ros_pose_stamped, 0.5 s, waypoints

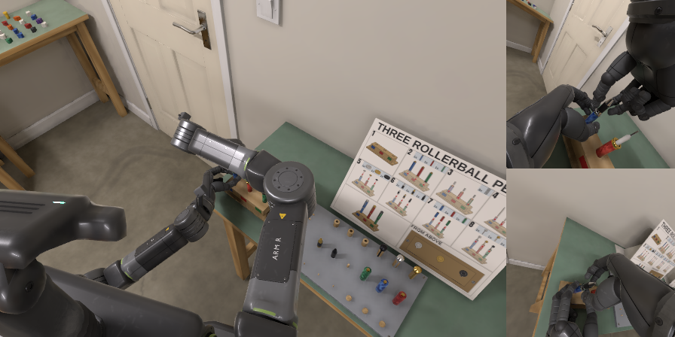R 566 6 102, 0 -1 -100, 69 -72 0, 24, tips 14 26 125, 24 66 125, 6 65 126, -10 41 60, -22 41 54. L 562 7 59, 73 -61 -30, -64 -77 1, 20, tips 15 -29 124, 23 -63 125, 6 -64 125, -10 -43 56, -22 -42 51. Base. Camera 17 -259 868, 57 21 -79, 29 -96 -5
right_pose: {position: {x: 0.5659, y: 0.0062, z: 0.1019}, orientation: {x: 0.927, y: 0.375, z: -0.002, w: 0.002}}
right_gripper: {position: 0.0241}
right_thumb: {thumb_x: 0.0145, thumb_y: 0.0263, thumb_z: 0.1246}
right_index: {index_x: 0.0243, index_y: 0.0659, index_z: 0.1247}
right_middle: {middle_x: 0.0062, middle_y: 0.0649, middle_z: 0.1256}
right_ring: {ring_x: -0.0098, ring_y: 0.0407, ring_z: 0.0600}
right_little: {little_x: -0.0220, little_y: 0.0408, little_z: 0.0542}
left_pose: {position: {x: 0.5621, y: 0.0069, z: 0.0592}, orientation: {x: 0.760, y: -0.274, z: 0.554, w: 0.204}}
left_gripper: {position: 0.0197}
left_thumb: {thumb_x: 0.0150, thumb_y: -0.0292, thumb_z: 0.1240}
left_index: {index_x: 0.0233, index_y: -0.0635, index_z: 0.1251}
left_middle: {middle_x: 0.0063, middle_y: -0.0644, middle_z: 0.1251}
left_ring: {ring_x: -0.0100, ring_y: -0.0426, ring_z: 0.0565}
left_little: {little_x: -0.0220, little_y: -0.0417, little_z: 0.0513}
base: {forward: 0.0000, left: 0.0000, turn_left: 0.000}

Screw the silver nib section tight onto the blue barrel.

right_pose: {position: {x: 0.5647, y: 0.0054, z: 0.1017}, orientation: {x: 0.614, y: 0.790, z: -0.004, w: -0.002}}
right_gripper: {position: 0.0226}
right_thumb: {thumb_x: 0.0153, thumb_y: 0.0284, thumb_z: 0.1246}
right_index: {index_x: 0.0233, index_y: 0.0659, index_z: 0.1257}
right_middle: {middle_x: 0.0061, middle_y: 0.0655, middle_z: 0.1256}
right_ring: {ring_x: -0.0098, ring_y: 0.0398, ring_z: 0.0652}
right_little: {little_x: -0.0210, little_y: 0.0388, little_z: 0.0582}
left_pose: {position: {x: 0.5620, y: 0.0072, z: 0.0578}, orientation: {x: 0.760, y: -0.274, z: 0.554, w: 0.202}}
left_gripper: {position: 0.0218}
left_thumb: {thumb_x: 0.0150, thumb_y: -0.0283, thumb_z: 0.1240}
left_index: {index_x: 0.0233, index_y: -0.0645, index_z: 0.1252}
left_middle: {middle_x: 0.0063, middle_y: -0.0652, middle_z: 0.1251}
left_ring: {ring_x: -0.0099, ring_y: -0.0407, ring_z: 0.0644}
left_little: {little_x: -0.0215, little_y: -0.0399, little_z: 0.0576}
base: {forward: 0.0001, left: 0.0005, turn_left: 0.000}
